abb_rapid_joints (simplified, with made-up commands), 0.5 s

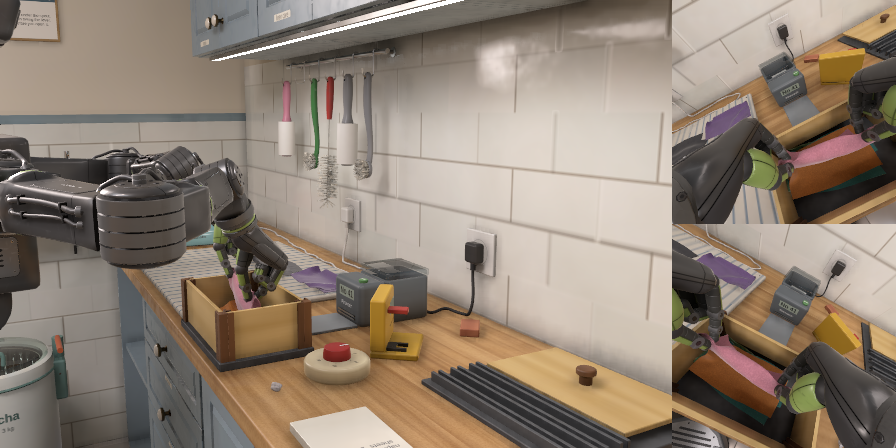R joints 83 75 -82 128 -109 70 -110, 412 -253 95, -15 25 -96, 97 -14 -18, 0, tips 16 41 123, 16 55 124, 7 45 63, -11 43 56, -22 42 51. L joints 85 8 -83 101 57 -81 89, 441 -124 107, -14 -23 -96, -98 15 11, 0, tips 15 -39 124, 16 -54 125, 7 -45 63, -10 -43 56, -22 -42 51. Torso joints 436. Base. Camera -85 -1236 406, 56 81 -17, 82 -57 -1
T_ROB_R: MoveAbsJ [83.5,75.0,-81.8,128.0,-109.2,70.4,-110.5], v10, fine, tool0;
T_ROB_R: g_MoveTo 0.0;
T_ROB_R: Set_thumb [15.5,41.3,123.0];
T_ROB_R: Set_index [16.4,55.0,123.8];
T_ROB_R: Set_middle [6.7,45.1,62.9];
T_ROB_R: Set_ring [-10.5,42.5,55.8];
T_ROB_R: Set_little [-22.1,42.2,51.0];
T_ROB_L: MoveAbsJ [85.4,8.2,-83.5,100.7,56.9,-80.8,89.5], v10, fine, tool0;
T_ROB_L: g_MoveTo 0.0;
T_ROB_L: Set_thumb [14.7,-39.0,123.7];
T_ROB_L: Set_index [16.4,-53.6,124.9];
T_ROB_L: Set_middle [6.7,-45.1,62.9];
T_ROB_L: Set_ring [-10.1,-43.5,55.6];
T_ROB_L: Set_little [-21.9,-42.0,50.9];
Set_torso [436.3];
Set_base [0.0,0.0,0.0];

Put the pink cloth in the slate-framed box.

T_ROB_R: MoveAbsJ [82.4,74.4,-82.5,128.1,-109.3,70.9,-109.9], v30, fine, tool0;
T_ROB_R: Set_thumb [16.7,53.8,118.1];
T_ROB_R: Set_index [18.3,43.5,119.1];
T_ROB_R: Set_middle [6.6,45.0,62.7];
T_ROB_R: Set_ring [-10.8,42.8,55.5];
T_ROB_R: Set_little [-21.3,41.4,51.7];
T_ROB_L: MoveAbsJ [84.6,8.5,-83.8,101.7,56.8,-81.1,90.2], v20, fine, tool0;
T_ROB_L: Set_thumb [16.7,-54.6,117.7];
T_ROB_L: Set_index [19.0,-39.3,118.8];
T_ROB_L: Set_middle [6.6,-45.2,62.9];
T_ROB_L: Set_ring [-10.2,-43.7,55.4];
T_ROB_L: Set_little [-21.6,-42.0,50.9];
Set_base [-0.1,0.0,0.0];
